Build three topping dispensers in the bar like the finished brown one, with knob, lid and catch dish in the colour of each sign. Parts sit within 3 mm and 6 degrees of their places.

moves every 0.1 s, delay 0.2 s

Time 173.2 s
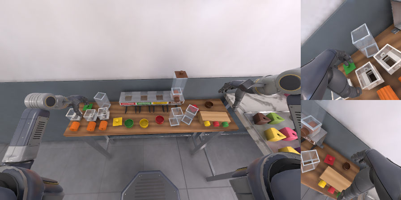C548 R591593332500600500497500600096t515488623i521606624m504606625r487607622l472604602e619587249 L397628346500600500500500400069t515495624i524412625m506411625r490460566l479461560e387607249

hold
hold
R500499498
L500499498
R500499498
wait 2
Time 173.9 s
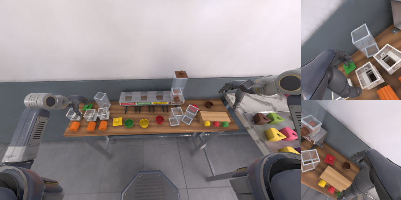C548 R591592332500600500497500600096t515488623i521606624m504606625r487607622l472604602e619587249 L397628346500600500500500400069t515495624i524412625m506411625r490460566l479461560e388607249

R500499499
L503498498
L509495496
L514494494
L516494494
L512499495500500499500
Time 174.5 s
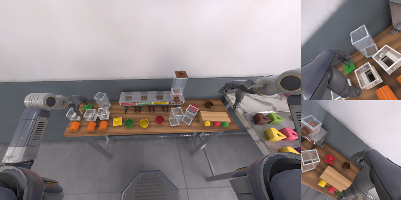C548 R591592332500600500497500600096t515488623i521606624m504606625r487607622l472604602e619587249 L399626345500600500500500400069t515495624i524412625m506411625r490460566l479461560e388607249

L506507497
L501509499
hold
L500501499
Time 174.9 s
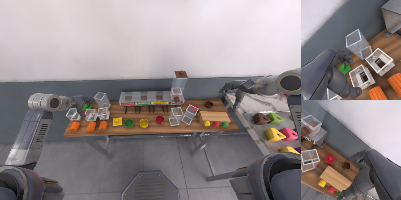C548 R591592332500600500497500600096t515488623i521606624m504606625r487607622l472604602e619587249 L403628344500600500500500400069t515495624i524412625m506411625r490460566l479461560e389609248

hold
hold
L500506499
L500512499
L499515499
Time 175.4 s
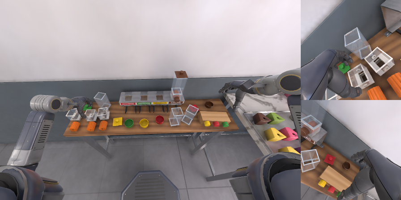C548 R591592332500600500497500600096t515488623i521606624m504606625r487607622l472604602e619587249 L403629344500600500500500400069t515495624i524412625m506411625r490460566l479461560e390610248

L499514499
L500511499
L500507499
hold
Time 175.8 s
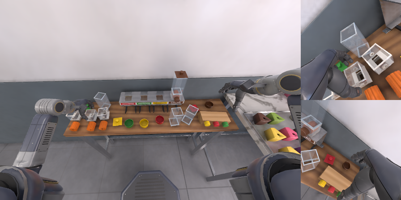C548 R591592332500600500497500600096t515488623i521606624m504606625r487607622l472604602e619587249 L403635344500600500500500400069t515495624i524412625m506411625r490460566l479461560e393613246

hold
hold
L500500499t500495500i500505500m500505500
L500501499
Lt500495500i500505500m500505500e498498499
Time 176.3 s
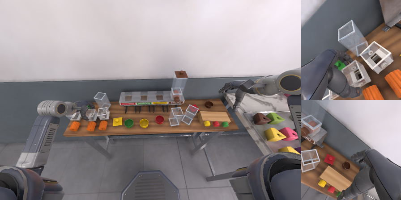C548 R591592332500600500497500600096t515488623i521606624m504606625r487607622l472604602e619587249 L403636344500600500500500400069t515495624i524412625m506411625r490460566l479461560e393613246

L500501499t500496500i500505500m501505500
Lt500496500i500505500m501505500
L500501499t500496500i500505500m500505500
L500501499t500501500i499500500m500505500
